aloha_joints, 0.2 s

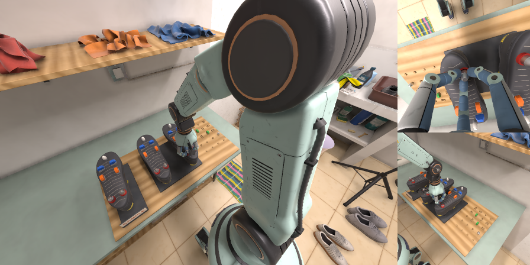R joints 1 7 126 0 40 -46, 356 -10 175, 0 -1 -100, 71 70 0, 14, tips 0 -14 147, 15 7 148, -13 7 146. Torso joints 285. Base. Camera 35 163 714, 53 -40 -75, -60 -80 0
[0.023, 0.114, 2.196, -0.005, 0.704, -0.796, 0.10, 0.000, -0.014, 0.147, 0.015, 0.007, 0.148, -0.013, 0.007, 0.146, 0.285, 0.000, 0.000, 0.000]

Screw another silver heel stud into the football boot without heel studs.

[0.022, 0.119, 2.189, -0.004, 0.709, -0.351, 0.00, 0.000, -0.002, 0.140, -0.005, -0.003, 0.136, 0.003, -0.001, 0.137, 0.285, 0.000, 0.000, 0.000]
